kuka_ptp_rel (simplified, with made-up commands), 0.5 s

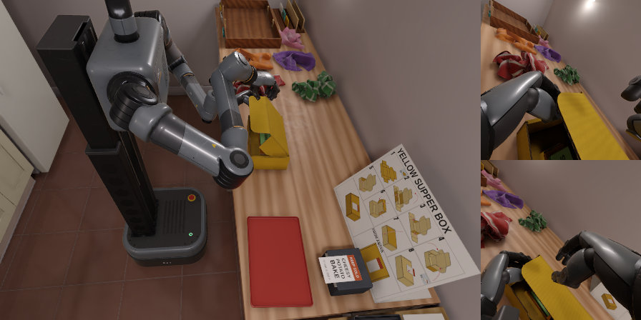R joints 58 40 -66 131 25 -85 77, 479 68 1073, 16 11 -98, 93 32 19, 24, tips 17 27 124, 25 67 124, 6 67 125, -14 67 121. L joints 7 39 -61 119 -45 -88 173, 496 133 963, 89 -26 -37, -25 -96 8, 0, tips 16 -38 123, 24 -52 124, 6 -53 123, -13 -53 121. Torso joints 709. Base. Camera 278 -780 1743, 10 62 -78, 99 -9 6

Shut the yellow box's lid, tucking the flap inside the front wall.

R: PTP_REL {A1 -1.36, A2 -0.05, A3 -1.51, A4 -0.70, A5 -2.25, A6 1.34, A7 0.26}
R: GRIP(57.9)
R: SET_thumb({thumb_x 0.0, thumb_y -10.9, thumb_z 0.0})
R: SET_index({index_x 0.5, index_y 12.0, index_z 0.1})
R: SET_middle({middle_x 0.0, middle_y 12.0, middle_z 0.0})
R: SET_ring({ring_x -0.5, ring_y 12.0, ring_z 0.1})
L: PTP_REL {A1 -0.03, A2 0.05, A3 0.02, A4 0.02, A5 0.01, A6 0.04, A7 0.03}
